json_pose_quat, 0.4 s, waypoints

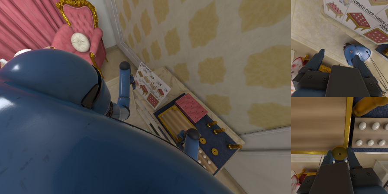R 321 -152 90, 0 0 -100, -18 -98 0, 47. L 427 448 230, 0 0 -100, 0 -100 0, 94. Base. Camera 84 37 945, 40 27 -87, 57 -82 0
{"right": {"position": [0.321, -0.152, 0.090], "rotation": [0.001, -0.996, 0.088, 0.000], "gripper": 0.047}, "left": {"position": [0.427, 0.448, 0.230], "rotation": [0.001, -1.000, -0.001, -0.001], "gripper": 0.094}, "base": [0.000, 0.000, 0.000]}

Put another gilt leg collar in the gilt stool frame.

{"right": {"position": [0.321, -0.152, 0.080], "rotation": [0.003, -0.996, 0.088, -0.002], "gripper": 0.042}}
